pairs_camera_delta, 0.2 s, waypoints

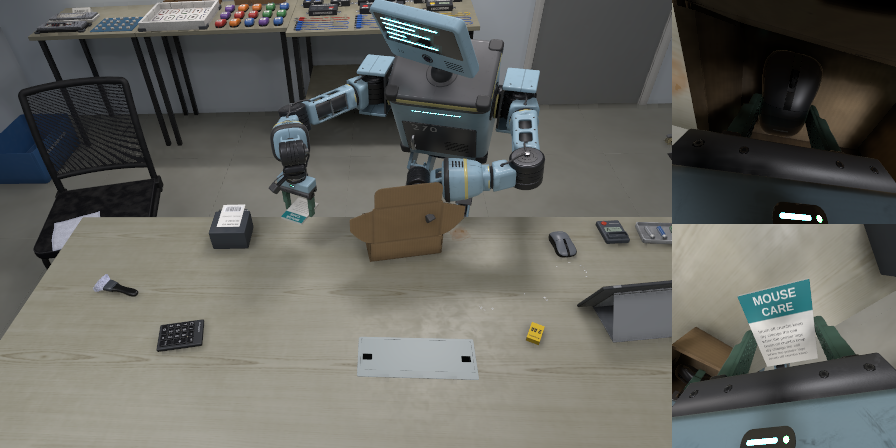R -112 -48 1605, 6 74 67, -88 -28 39, 75. L 257 30 1668, 6 75 66, -99 12 -5, 57. Base. Camera 1169, -6 -75 -66

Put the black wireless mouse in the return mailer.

R: position x=+0 y=+0 z=+0 rotation rx=-0.1 ry=+0.5 rz=+0.2 grip=-10 | L: position x=+1 y=+6 z=+6 rotation rx=-0.1 ry=+0.0 rz=+0.1 grip=-10 | base forward=+0 left=+0 turn_left=+0.0
